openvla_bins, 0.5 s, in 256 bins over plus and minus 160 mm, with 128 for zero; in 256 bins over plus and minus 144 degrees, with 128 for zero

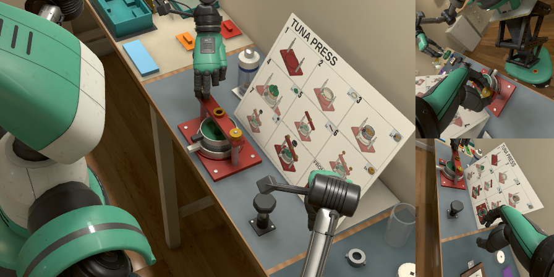R 196 140 1052, 1 68 73, 22 -71 66, 34, tips 15 22 124, 23 71 126, 6 71 125, -10 40 66, -21 39 60. L -10 -118 1357, 2 68 73, 0 -73 68, 20, tips 16 -29 124, 24 -64 125, 6 -63 125, -10 -42 56, -22 -41 51. Base. Camera 1041, -1 -68 -74

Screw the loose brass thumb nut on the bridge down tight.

128 128 128 128 128 128 90 128 128 128 128 128 128 128 128 128 128 128 128 128 128 128 127 128 127 128 123 122 84 128 140 130 129 120 129 128 119 129 128 128 129 128 128 129 128 128 128
